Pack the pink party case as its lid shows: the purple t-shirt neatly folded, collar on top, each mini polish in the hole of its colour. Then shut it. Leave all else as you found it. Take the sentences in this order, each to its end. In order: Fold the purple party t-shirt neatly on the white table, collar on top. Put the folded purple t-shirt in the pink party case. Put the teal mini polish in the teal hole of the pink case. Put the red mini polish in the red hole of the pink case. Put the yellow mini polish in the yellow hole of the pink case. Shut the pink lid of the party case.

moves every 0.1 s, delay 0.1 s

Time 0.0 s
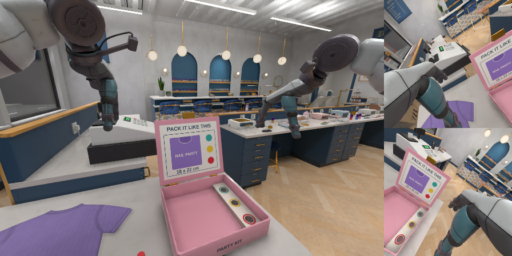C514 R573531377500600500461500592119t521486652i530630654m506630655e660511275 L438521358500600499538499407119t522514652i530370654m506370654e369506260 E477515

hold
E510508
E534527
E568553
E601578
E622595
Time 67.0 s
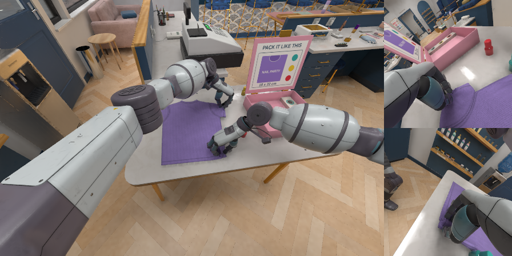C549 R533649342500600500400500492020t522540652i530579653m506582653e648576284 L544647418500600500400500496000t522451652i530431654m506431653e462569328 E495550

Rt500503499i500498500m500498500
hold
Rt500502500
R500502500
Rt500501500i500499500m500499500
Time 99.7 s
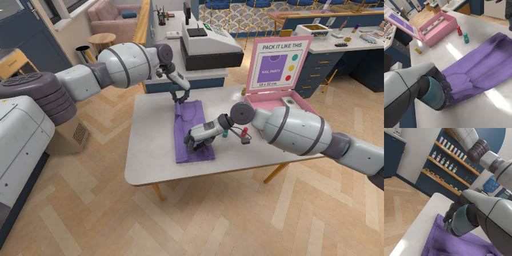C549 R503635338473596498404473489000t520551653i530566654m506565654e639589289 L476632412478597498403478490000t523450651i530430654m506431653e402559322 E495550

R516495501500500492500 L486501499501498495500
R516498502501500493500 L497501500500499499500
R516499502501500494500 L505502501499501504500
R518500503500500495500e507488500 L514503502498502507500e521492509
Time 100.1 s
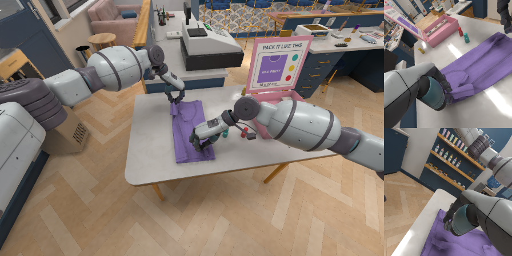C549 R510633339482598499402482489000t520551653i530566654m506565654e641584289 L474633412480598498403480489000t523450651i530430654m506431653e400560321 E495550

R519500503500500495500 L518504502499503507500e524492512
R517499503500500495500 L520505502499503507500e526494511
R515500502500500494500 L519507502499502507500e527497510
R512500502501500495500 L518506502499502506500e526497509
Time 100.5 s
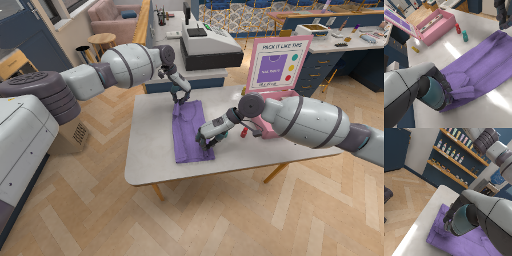C549 R517633340489599499401489489000t520551653i530566654m506565654e643580289 L480635412470595497405470493000t523450651i530430654m506431653e410558326 E495550

R511500502501500495500 L517506502499502506500
R509500502 L515506501499502506500
R507501502500500497500 L513507501499502505500
R506502501 L511507501499502504500
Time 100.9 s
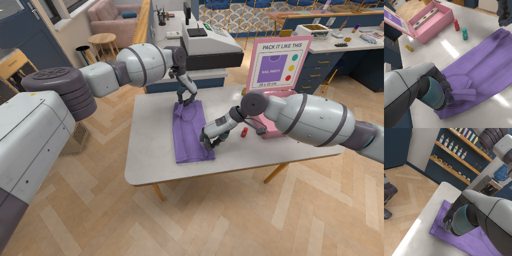C549 R521634341494600500401494489000t520551653i530566654m506565654e644578288 L486637413463593496407463496000t523450651i530430654m506431653e419557328 E495550

R506502501500500497500 L511507501498502504500
R505502501 L510507501499502504500
R504503501500500498500 L511507501499502504500
R504503501500500498500 L509507500499502504500
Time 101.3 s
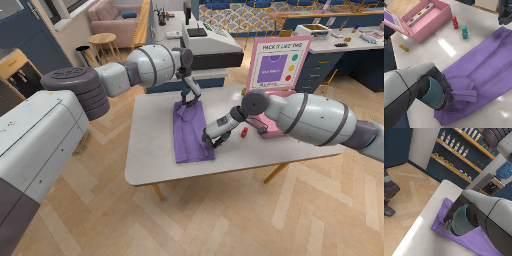C549 R523635341497600500401497489000t520551653i530566654m506565654e644578288 L490640413458591495409458499000t523450651i530430654m506431653e428558330 E495550

R503503501 L508507500499502503500
R502503501501500499500 L506506501500501503500
R501503500500500499500 L506505501500501503500
R500501500500500499500 L504502501
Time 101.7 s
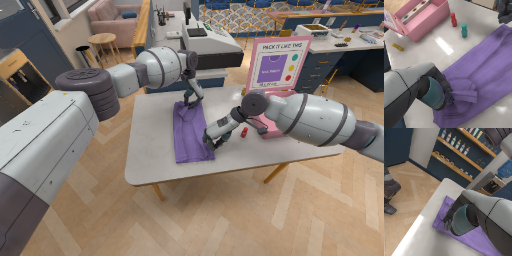C549 R524636341499600500401499489000t520551653i530566654m506565654e644578288 L493643413453588495412453502000t523450651i530430654m506431653e434559331 E495550

L502501500
hold
hold
hold
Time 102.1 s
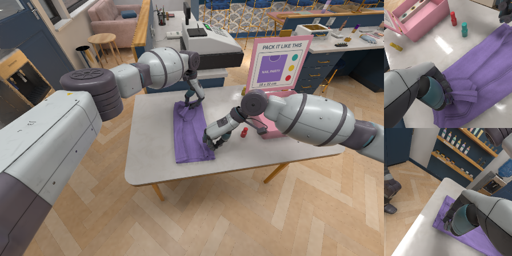C549 R524636341500600500401500489000t520551653i530566654m506565654e644578289 L494643413453588495412453502000t523450651i530430654m506431653e435559331 E495550

hold
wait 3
R500507499 L501500500
R499514499 L502501500
R498519498 L503502500
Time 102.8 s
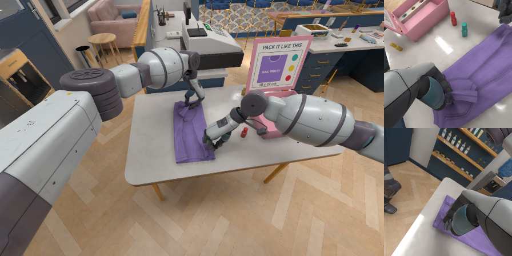C549 R524639341500600500401500489000t520551653i530566654m506565654e644579288 L494643413453588496412453502000t523450651i530430654m506431653e435559331 E495550

R497517499 L503501501
R496514499 L503500501
R496511499 L503500501
R496507499
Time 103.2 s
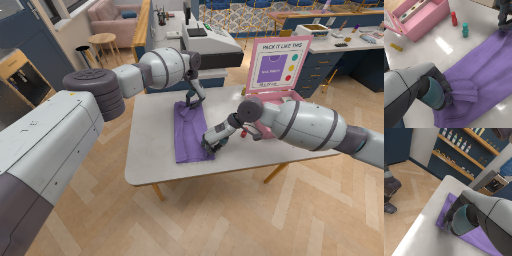C549 R522645340500600500401500489000t520551653i530566654m506565654e643582288 L495643414453588495412453502000t523450651i530430654m506431653e437559331 E495550

R495505499t501503499i500497499 L502500500m500501500
R493502499t502507498i499494498m500498499 L502500500500500499500t500497499i499504499m500500501
R492502499t502510497i499492498 L502499500t499503501i499499500m500497501
R490501499 L501499500500500499500t499509502i500495501m500493501
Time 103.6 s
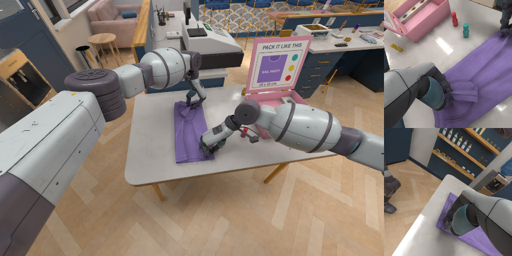C549 R520646340500600500401500489000t520553652i530566654m506565654e641584289 L496643414454589495411454502000t522451652i530430654m506431654e437560331 E495550

R489501498i500492497m500498499 L501498500500500499500t499507502i500496501m500496501
R488500498t502509497m500497499 L501498500500500498500t499509501i500494500m500494500
R488500499 L501497500t500503500i500498500m500499500
R488500498 L502497500t500504500i500496500m500496500
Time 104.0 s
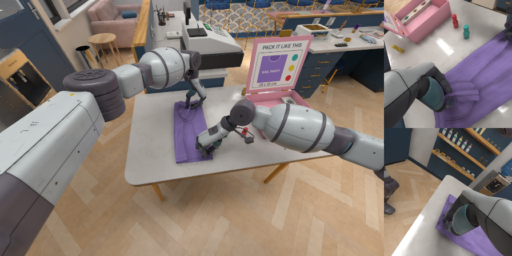C549 R515646340500600500401500489000t520553652i530565654m505564653e638585292 L496643414456590495410456502015t521460653i530424654m506424654e436560331 E495550

R488501498e494501507 L502497500500500499500t500501500i500499500m500499500
R489501498 L502496500500500498500t500504500i500496500m500495500
R488500499 L502495500501499496500t500501500i500499500m500499500
R487500498 L503493501501499495500t500504500i500496500m500495500e490496500
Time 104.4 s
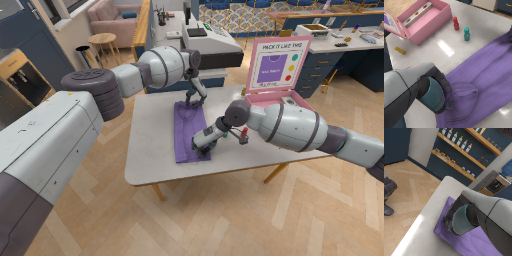C549 R510646339500600500401500489000t520553652i530565654m505563653e635586294 L497641414458591496409458501021t521463653i530421654m506421654e435559331 E495550

R486499498 L503492500501499495500t500502500i500499500m500499500e491495500
R487500498 L504490500501499495500t500505500i500495500m500495500e491496500
R489499499 L504490499501499495500t500501500i500499500m500499500
R491501498 L503492499501499495500t501504500i500496500m500496500
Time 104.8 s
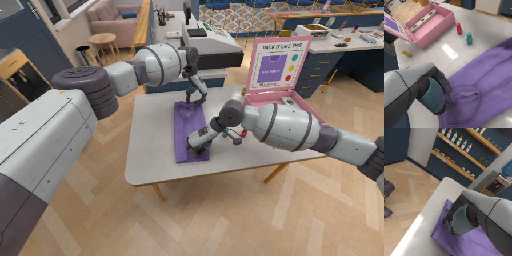C549 R505647338500600500401500489000t520553652i530565654m505563653e632588297 L499637414465593497406465499028t521466653i530418654m506417654e431558331 E495550

R493499499 L502491499501499495500t501501500i500499500m500499500
R496499499500503500500t502506498i499495498m501500500 L501492499500499495500t500503500i500498500m500498500
R499499499500506500500t502500500i499499500m500502501 L498493498500499494500t500499500i500500501m500501500
R500496499500509500500t501493501i500505500m500507501 L497494497501499494500t500499500i500501500
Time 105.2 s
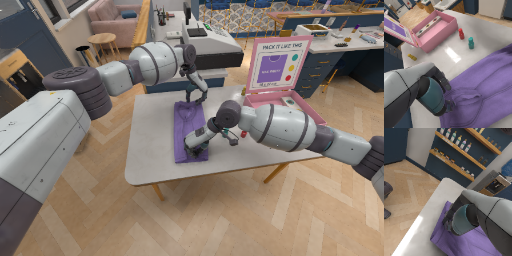C549 R503646338500600500400500494000t520552653i530566655m506565654e631589297 L500634413473596497404473497031t521468653i530416655m506416654e426558330 E495550

R501494499500510500500t501496501i500502500m500503501 L494494496501499494500t500498500
R501491499500511500500t501494500i500505500m500505500 L491494495501499493500t500497500i500503499
R502489498500511500500t500498500i500502500m500501500 L489494495500499493500t500499500i500502500m500501500
R503486498501511500500t500495500i500505500m500505500 L487495494500500493500t500499500i500501500
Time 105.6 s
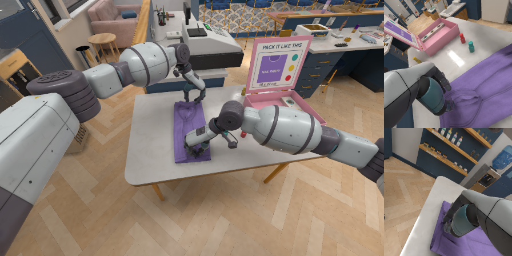C549 R504642337500600500400500510003t521546653i530570654m506570654e634588295 L497631411481598498402481496027t522465653i530419654m506417654e416560327 E495550

R504485498501511500500t500498500i500501500m500502500 L487495493500500494500t500495499i500503500m500502500
R506483498500511500500t500495500i500504500m500505500 L485495493501499494500t500498500i500502500m500502500
R507482497500510500500t500499500i500501500m500501500 L483495493501499493500m500501500
R509481498500510500500t500496500i500505500m500504500 L481496492500499493500t500496499i500503499m500502499e471504488
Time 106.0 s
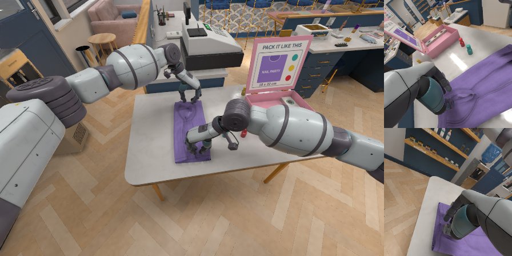C549 R506636336500600500403500523010t521542653i530573654m506574654e637586292 L492629409489599499401489495022t522463653i530421654m506419654e405562323 E495550

R510482498500510500500t500495500i500505500m500505500 L482497492500499494500t500499500i500501500m500502500
R507487499 L488498494t500498500i500501500m500501500
R503495500500502500500 L495500497500500498500t500496499i500503499m500501500
Lt500501500i500500501m500501500
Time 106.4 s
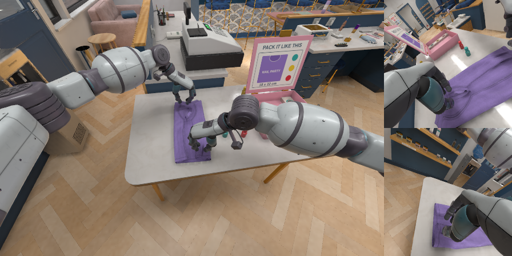C549 R509631336500600500405500531020t521538653i530578654m506578654e640583291 L487628406495600500400495494017t522460652i530424654m506421654e398563320 E495550

Rt501500500 Lt500498500i500501500
Lt500503501i500498501
Lt500502501
L499500500i500499500
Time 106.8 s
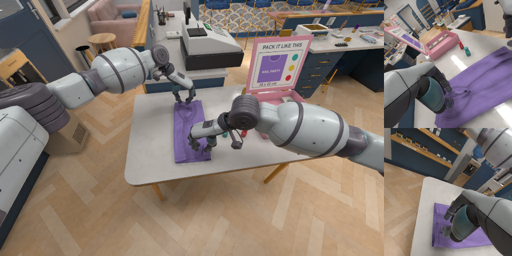C549 R509631336500600500405500531020t521538653i530578654m506579654e640583290 L487628406495600500400495494018t522461653i530422655m506422654e398563320 E495550

L495503500
L491507499500501499500t500499500
L487510498t500499500m500501501
L486511498500501499500i500501500
